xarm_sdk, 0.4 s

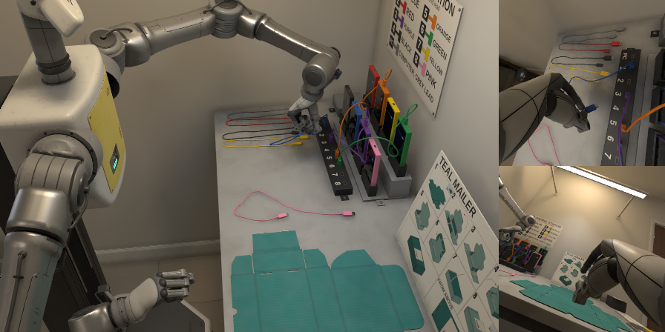R 278 -237 100, 84 31 -44, 47 -2 88, 9, tips 17 33 122, 18 68 124, 7 47 81, -11 44 71. L 652 276 121, 27 -27 -92, 67 -64 39, 0, tips 18 -42 123, 19 -61 124, 7 -49 67, -11 -46 60. Base. Camera 399 -912 1025, 3 76 -65, 100 -8 -4
right.set_servo_cartesian([277.7, -237.1, 99.5, 116.8, -9.2, 105.6])
right.set_gripper_position(73)
right.move_thumb(16.7, 32.6, 122.0)
right.move_index(18.0, 68.4, 123.8)
right.move_middle(7.2, 47.0, 80.6)
right.move_ring(-10.7, 43.8, 71.5)
left.set_servo_cartesian([652.2, 275.6, 120.7, 157.3, 0.6, 46.0])
left.set_gripper_position(0)
left.move_thumb(18.2, -41.8, 122.7)
left.move_index(18.8, -61.2, 124.3)
left.move_middle(7.2, -49.0, 67.4)
left.move_ring(-11.0, -46.4, 60.1)
base.move(0.0, 0.0, 0.0)

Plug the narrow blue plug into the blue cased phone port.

right.set_servo_cartesian([277.7, -237.2, 99.4, 116.8, -9.1, 105.5])
right.move_thumb(16.9, 32.7, 122.0)
right.move_index(17.9, 68.3, 123.8)
right.move_middle(7.1, 47.1, 80.7)
right.move_ring(-10.8, 44.0, 71.2)
left.set_servo_cartesian([656.3, 291.5, 175.1, 145.2, 11.2, 68.4])
left.move_thumb(23.2, -77.8, 99.7)
left.move_index(27.7, -27.1, 96.8)
left.move_middle(7.2, -48.8, 66.9)
left.move_ring(-11.0, -46.4, 60.2)
